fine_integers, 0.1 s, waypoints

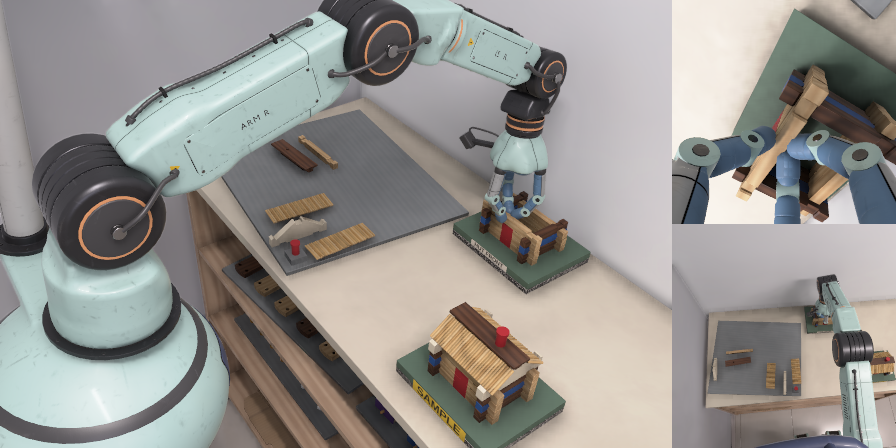R 638 -45 86, -11 -11 -99, 99 -4 -10, 8, tips 0 -15 147, 7 8 144, -6 8 144. Base. Camera -150 -672 828, 44 65 -63, 83 -56 0
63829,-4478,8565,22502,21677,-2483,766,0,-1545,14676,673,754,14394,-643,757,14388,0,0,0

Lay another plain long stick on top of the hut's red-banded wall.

63831,-4462,8563,22501,21679,-2473,644,0,-1656,14681,776,856,14402,-745,858,14394,0,32,0
